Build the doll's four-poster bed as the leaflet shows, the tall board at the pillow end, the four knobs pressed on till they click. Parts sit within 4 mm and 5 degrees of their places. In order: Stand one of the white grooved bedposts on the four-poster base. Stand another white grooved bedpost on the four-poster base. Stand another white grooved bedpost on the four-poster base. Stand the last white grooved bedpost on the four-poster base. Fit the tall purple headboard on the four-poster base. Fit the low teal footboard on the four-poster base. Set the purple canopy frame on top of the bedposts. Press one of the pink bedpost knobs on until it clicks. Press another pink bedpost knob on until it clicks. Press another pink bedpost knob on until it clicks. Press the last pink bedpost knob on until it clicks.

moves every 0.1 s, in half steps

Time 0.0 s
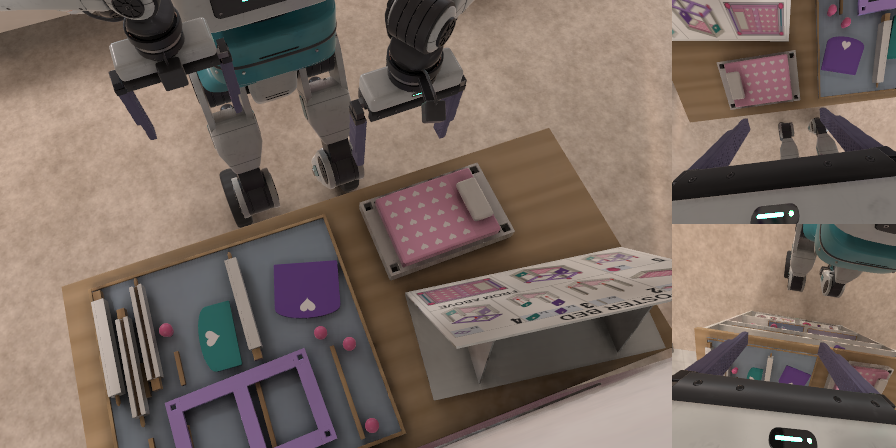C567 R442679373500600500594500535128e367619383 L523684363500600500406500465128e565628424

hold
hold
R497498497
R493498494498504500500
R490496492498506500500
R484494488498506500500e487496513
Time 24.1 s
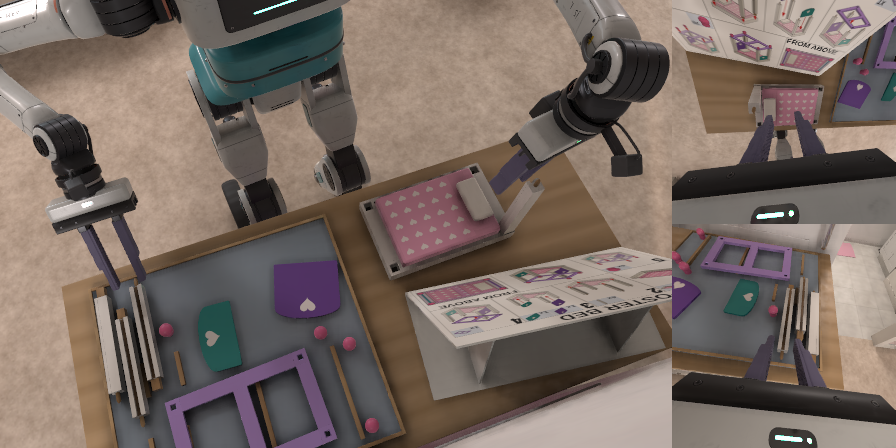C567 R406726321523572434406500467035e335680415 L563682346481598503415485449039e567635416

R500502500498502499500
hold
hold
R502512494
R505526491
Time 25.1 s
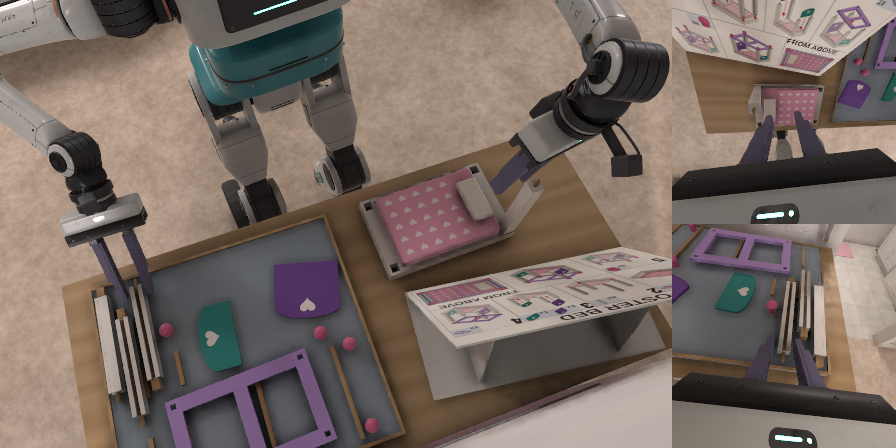C567 R407735318523571434405500468035e335676410 L563682346481598503415485449039e567635416

hold
hold
R500500500500500500465
hold
hold
hold
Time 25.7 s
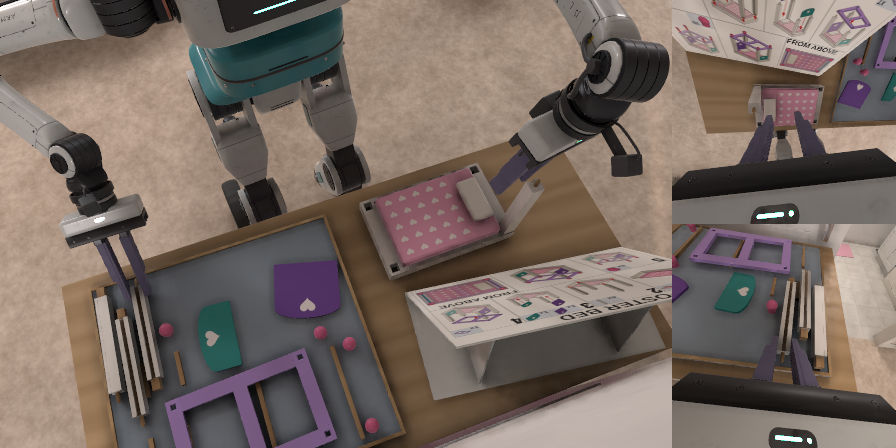C567 R408735317523571434405500468022e335676409 L563682346481598503415485449039e568635416

hold
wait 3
R500480500
R500454500
R500426500
R502404501
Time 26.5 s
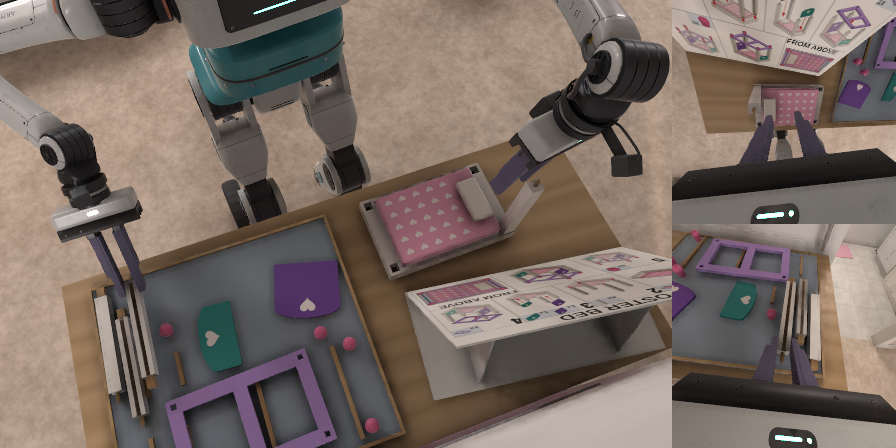C567 R407726317523571434405500468021e334675410 L563682346481598503415485449039e568635416

R512396501498494506500e504498478
R529396502494484515500e506490458
R549408501491472524500e510472434
R567426504488464534500e520460414
R577450505485458539500e525452411
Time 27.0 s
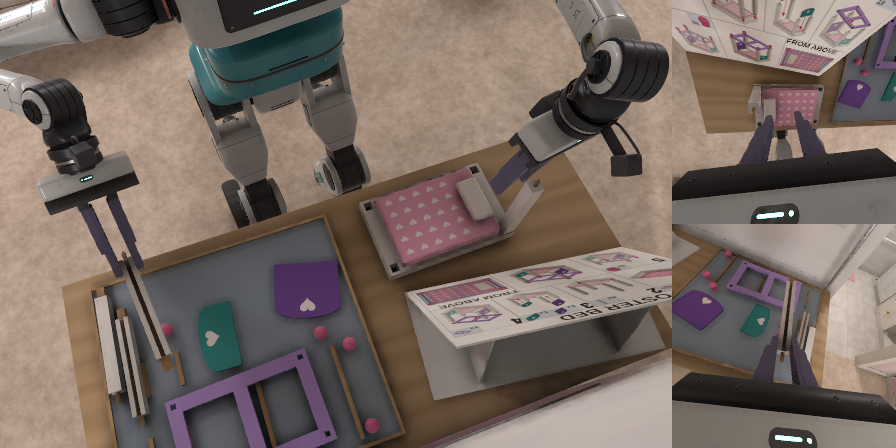C567 R418700318523572434415482451021e337670396 L563682346481598503415485449039e567635416

R579468506485456539500
R579480508485456539500
R579484508485456539500
R579486508487456540500
R579486506487456540500
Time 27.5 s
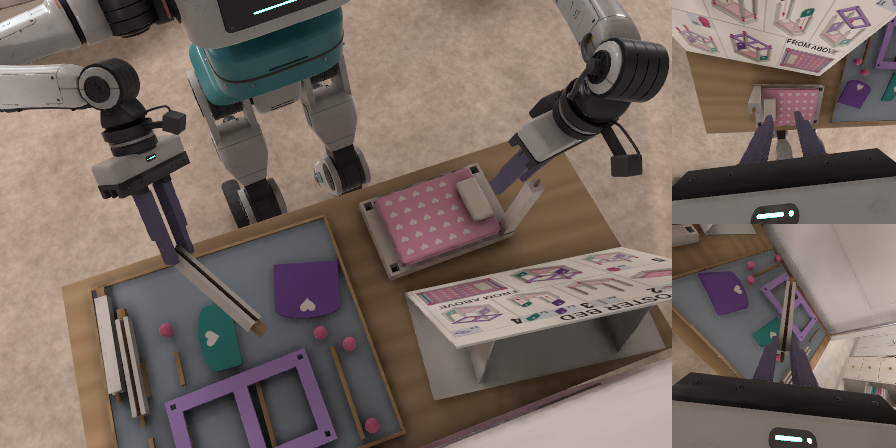C567 R440694321523571434456446428021e350655374 L563682346481598503415485449039e567635416

R579486506485456539500
R579486508485456537500
R579488508485456539500e576450453
R579488508485456539500e580450460
R579486508485456539500e582454467
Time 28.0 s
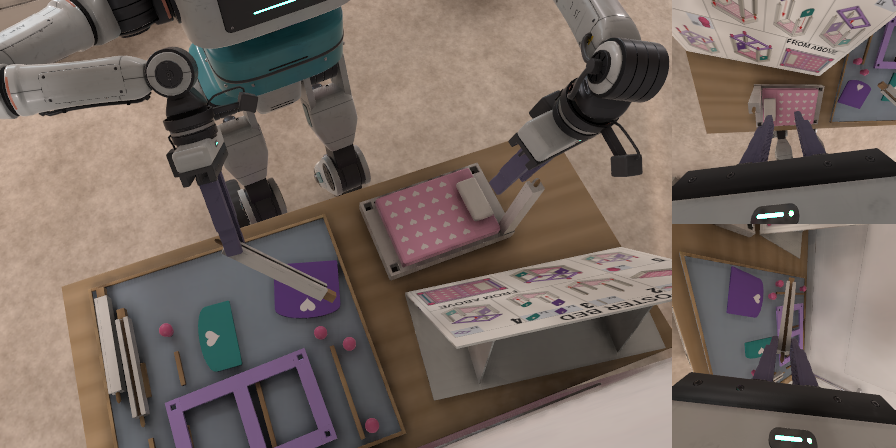C567 R462690323523571433513430430021e371641359 L563682346481598503415485449039e567635416

R579486508487456540500e582458473
R579486508487456540500e582460482
R579486508485454539500e580466487
R579486508485454539500e581470492
R579486508485456539500e580470498
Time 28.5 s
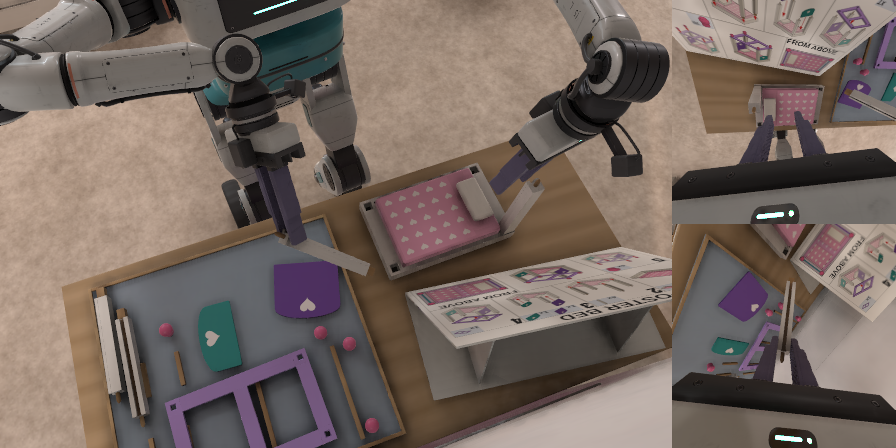C567 R484687325523571433565438457021e395630354 L563682346481598503415485449039e567635416

R579488508485456539500e581472502
R579486508485456539500e577476505
R579486508485456539500e576480509
R579486508485456539500e575484513
R579486508485456539500e574486517
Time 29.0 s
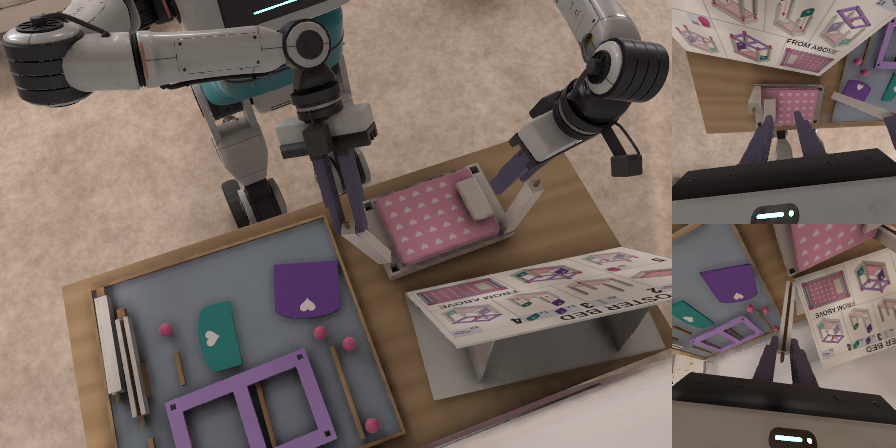C567 R506683327523571433594467498021e417624356 L563682346481598503415485449039e567635416

R579486508485456539500
R575490507485458537500
R565498506487462532500
R541514503492476521500
R516526502496490507500
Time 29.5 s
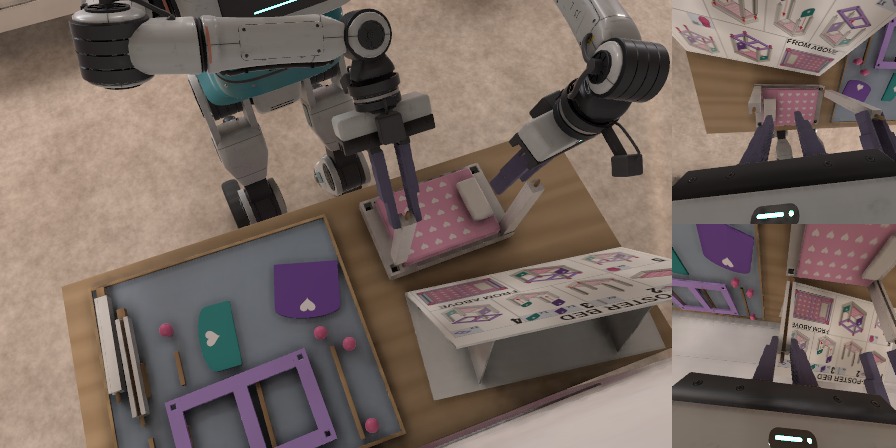C567 R523682329524570433595498532021e434623361 L563682346481598503415485449039e567635416

R502520501
hold
hold
R500500500
hold
R500504500
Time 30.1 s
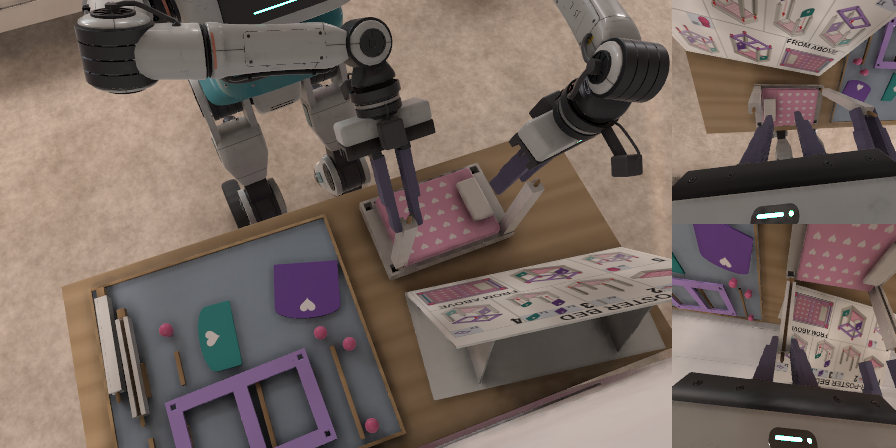C567 R524685329525570433594500534021e435624360 L563682346481598503415485449039e567635416

R499510502499500502500
R498512501
R498510501
R498510499
R500510500
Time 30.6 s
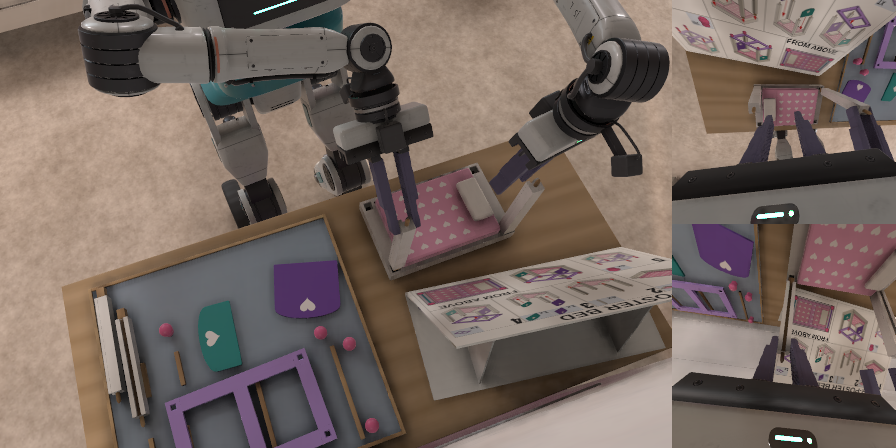C567 R524688329524570433594500534021e435625360 L563682346481598503415485449039e567635416

R499512502
R499512502
R500510500
R500510500
R500512500
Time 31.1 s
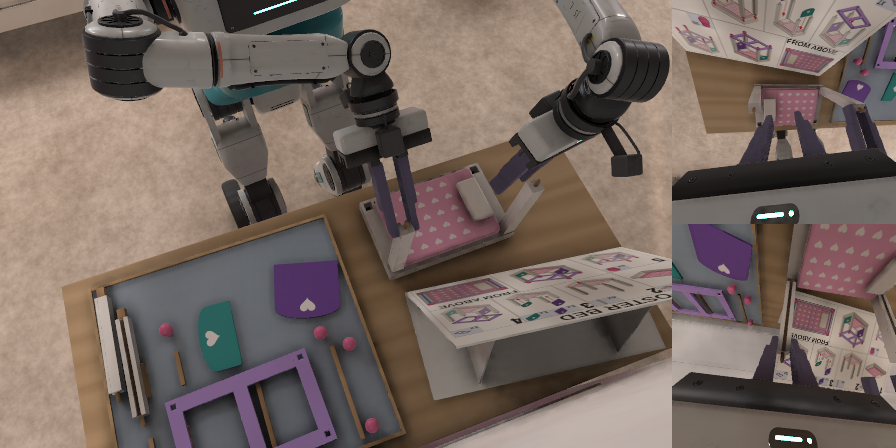C567 R524691329524570433594500534021e436626359 L563682346481598503415485449039e567635416

R500512500
R500510500
R500510500
R500510500
R500510500
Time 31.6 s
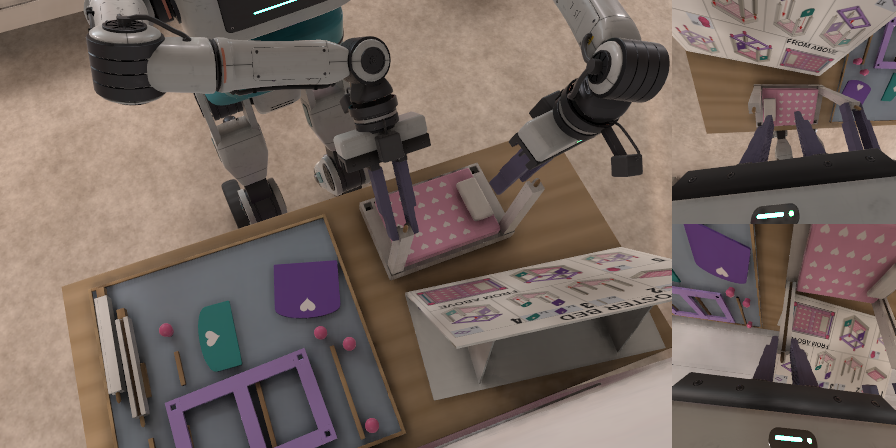C567 R524695329524570433594500534021e436628359 L563682346481598503415485449039e567635416

R500508500
hold
hold
R500500500500500500500
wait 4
R501500498500500500515
hold
hold
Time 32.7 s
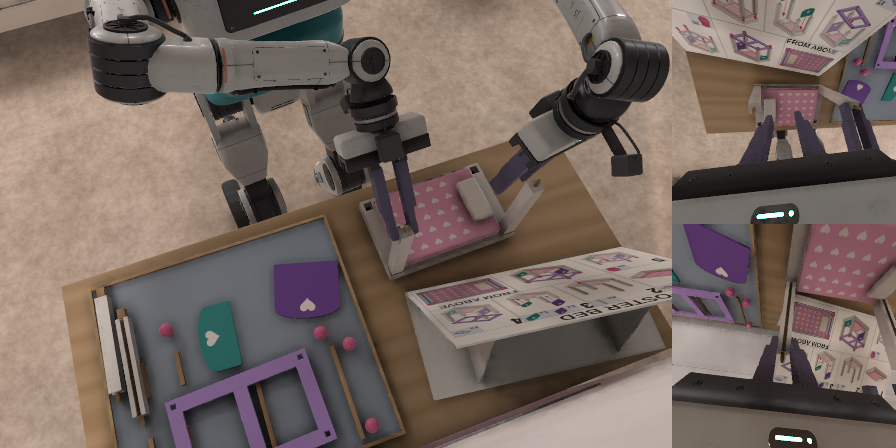C567 R524695329524570433594500534021e437628359 L563682346481598503415485449039e567635416

hold
hold
hold
R498490506
R496474513
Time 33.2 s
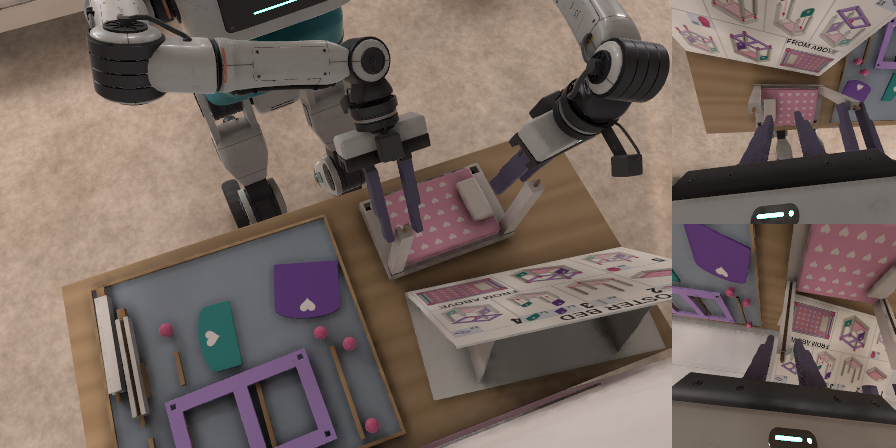C567 R524694330524570433594500534036e436627359 L563682346481598503415485449039e567635416

R481464515504506495500
R459466513510516486500
R438482505517528478500
R426508496521538471500
R418524489522542467500
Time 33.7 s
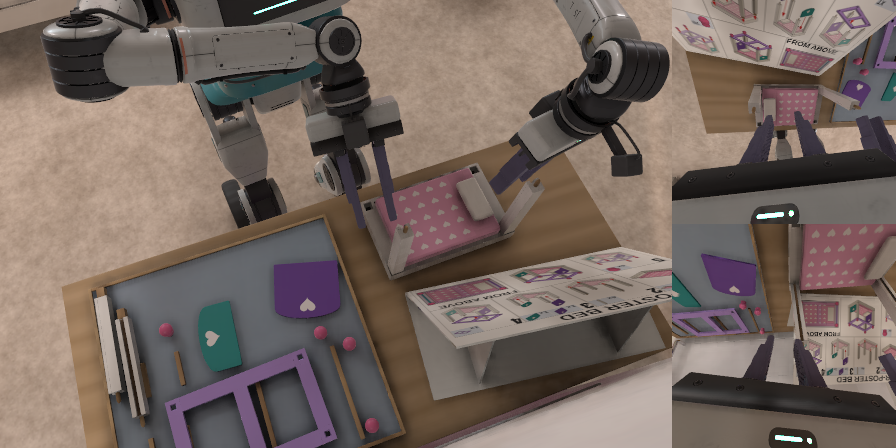C567 R511688332523573436597482514036e424625357 L563682346481598503415485449039e567635416

R415530486522544467500
R414528488524546467500
R416528489523546469500
R416528487523548471500e418524496
R416528487521548471500e418524502
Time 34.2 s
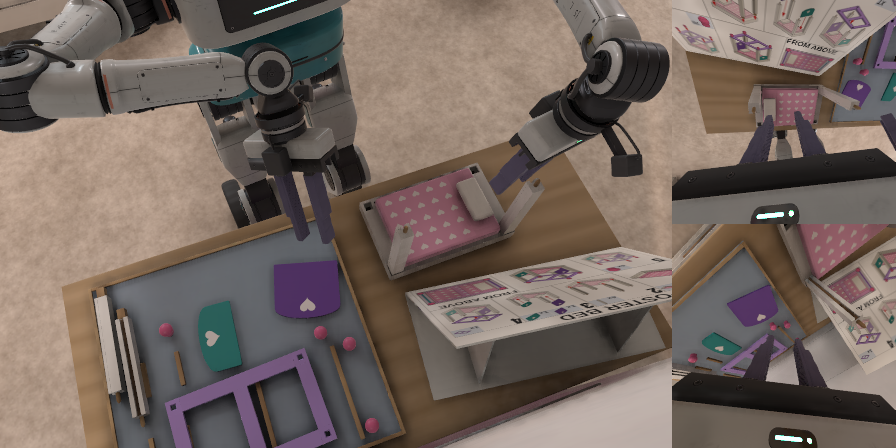C567 R487696328521579443583454467036e400632352 L563682346481598503415485449039e567635416

R416526489521548471500
R416528489522550473500
R416528489522550473500
R414528488520550474500
R414526488519550476500
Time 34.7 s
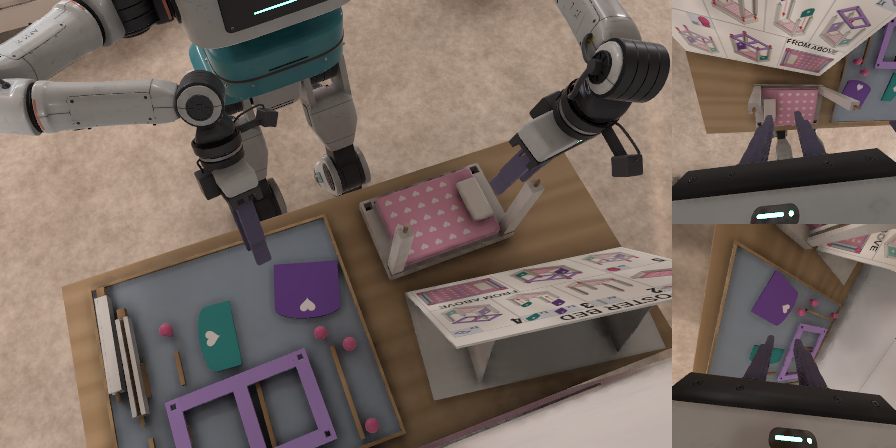C567 R464704325518585450542448426036e376642356 L563682346481598503415485449039e567635416

R416528489519550476500
R416528487519552476500e433532539
R416526487519554478500
R416526489518552480500
R414528488518552480500
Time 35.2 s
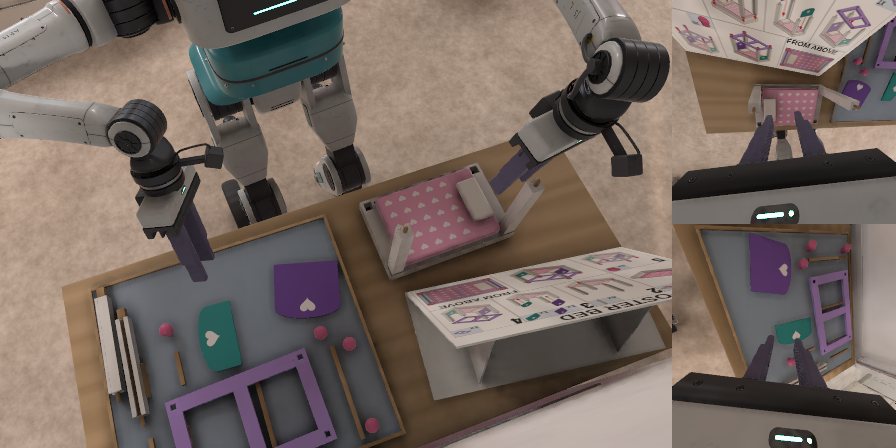C567 R440711321515590458489460409036e357653367 L563682346481598503415485449039e567635416

R415526486518554480500
R416526489518556482500
R416526489517554484500
R416526489515554483500
R416528489515556485500
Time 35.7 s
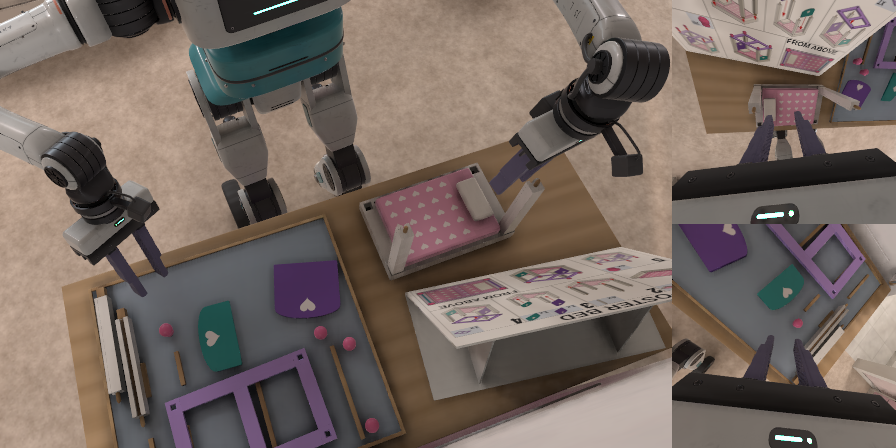C567 R417719318512593467438481424036e345662380 L563682346481598503415485449039e567635416

R416526489516556486500
R418526487516554488500
R422524488513552489500
R436518492510542493500
R456512494505530495500
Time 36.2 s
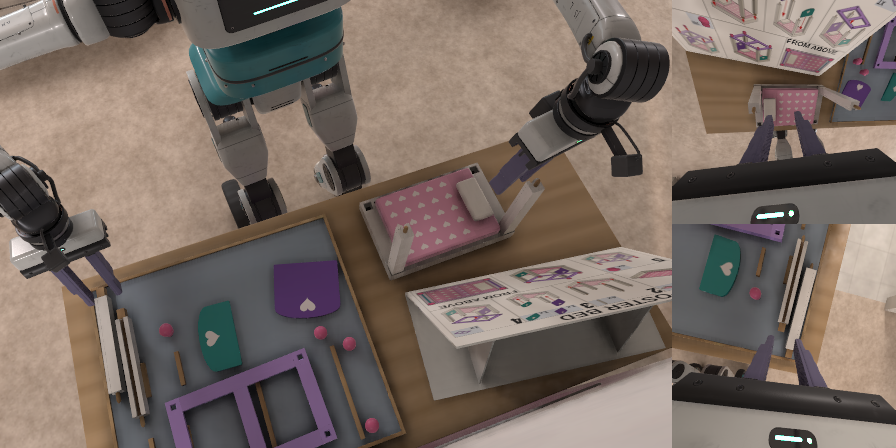C567 R395725315509596475408499462036e340666389 L563682346481598503415485449039e567635416

R476508495503518497500
hold
hold
hold
R500500500
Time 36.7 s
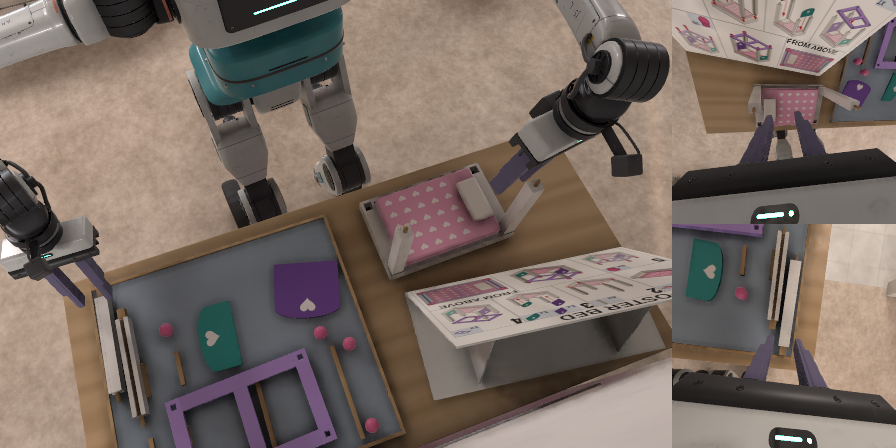C567 R392726314508597475405500469036e340666390 L563682346481598503415485449039e567635416

R500500500502500501494
R501502498508500502500
R501506496515500504500
R501508496521500508500
R501510496523500508500
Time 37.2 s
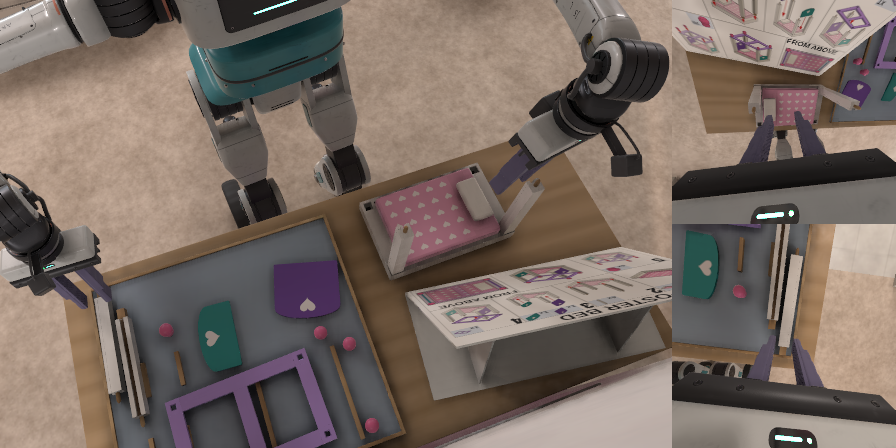C567 R392727314505599486405500469030e343664383 L563682346481598503415485449039e567635416

R501512496521500508500e530478454
R501514496519500507500e530478461
R499526498513500504500
R499536498
R500532500
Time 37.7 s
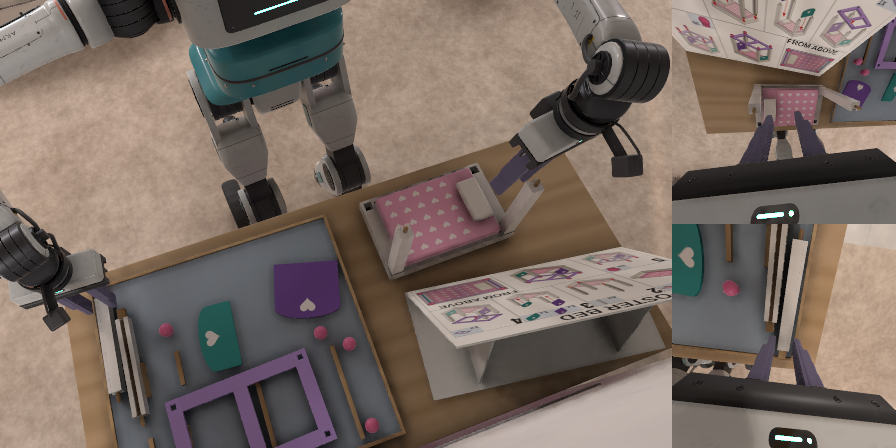C567 R392733313500600500405500469030e349660374 L563682346481598503415485449039e567635416

R500520500
R500510500
hold
hold
R500500500500500500470
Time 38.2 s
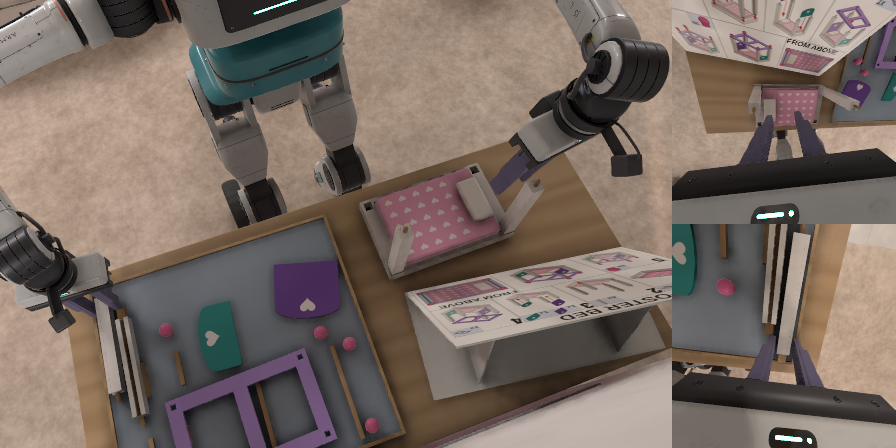C567 R392737313500600500405500469030e349661374 L563682346481598503415485449039e567635416

hold
hold
hold
hold
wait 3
R500482500 L487498501502494507500
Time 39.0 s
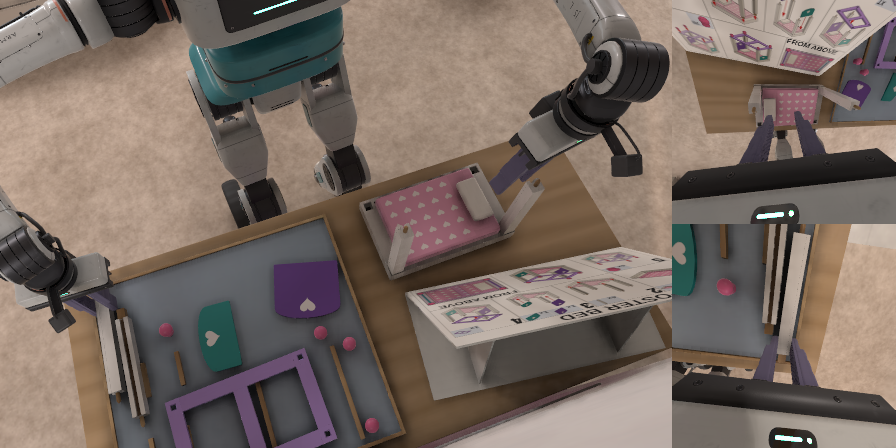C567 R392736313500600500405500469021e349661374 L563682346480598503415485449039e567635416

R502462501500498500500 L471498498506486514500
R515446506499494498500 L453496497510476524500
R532440513499488496500 L439494495512470530500
R558446525498476491500 L432492497517466534500
R580458535497466489500 L428494496521466537500
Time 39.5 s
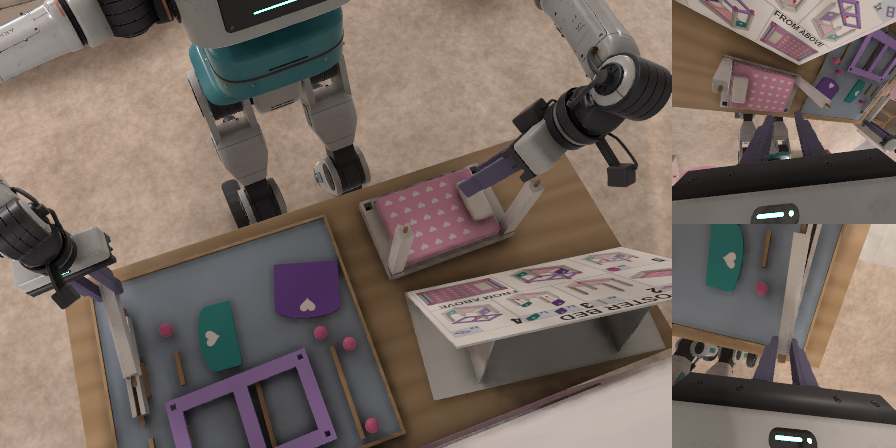C567 R402722317505600499410504456021e349659375 L547680345454589506438473426039e566639413

R591464540496462486500 L428492496525466538500
R595466539496460484500 L428490496527468537500
R594466541494460484500e511484489 L429490494530470535500
R594466541494460484500e515482485 L429488494531470536500
R594464541492462485500e517480484 L428488496533472536500
